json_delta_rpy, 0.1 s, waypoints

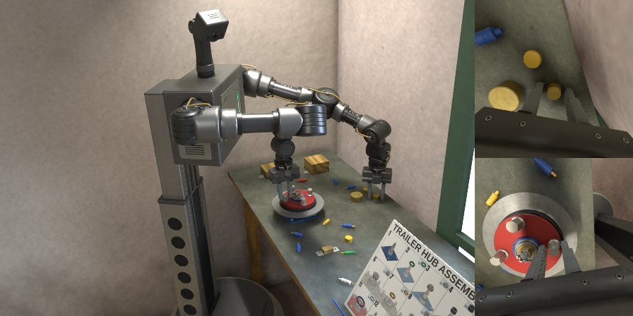R 307 23 97, 0 0 -100, -83 -56 0, 27. L 647 204 14, 0 0 -100, 100 -6 0, 39. Base. Camera 607 -1437 971, -28 86 -43, 96 27 -9

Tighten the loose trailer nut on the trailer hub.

{"right": {"position": {"x": -0.5, "y": -0.3, "z": -0.3}, "rotation": {"roll": 0.0, "pitch": 0.0, "yaw": 30.5}}, "left": {"position": {"x": -0.4, "y": 0.4, "z": -0.1}, "rotation": {"roll": -0.4, "pitch": -0.1, "yaw": -0.5}}}
